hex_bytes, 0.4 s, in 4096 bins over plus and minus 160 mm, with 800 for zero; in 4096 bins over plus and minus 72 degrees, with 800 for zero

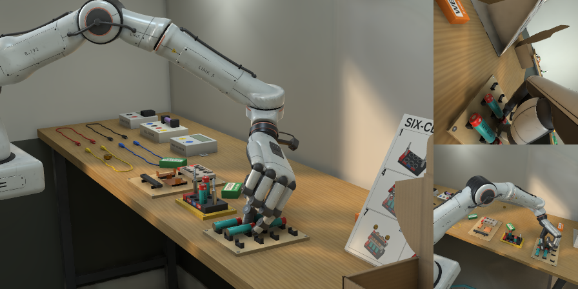R 59 537 1461, -46 85 -24, 46 0 -89, 5, tips 22 47 176, 22 85 178, 9 62 104, -14 57 93, -30 55 84. Camera 567, -1 24 97, 100 3 0

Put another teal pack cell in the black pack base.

7D17FA7BB800800800F978008008008008008008017F67EF80180B7F0800800800
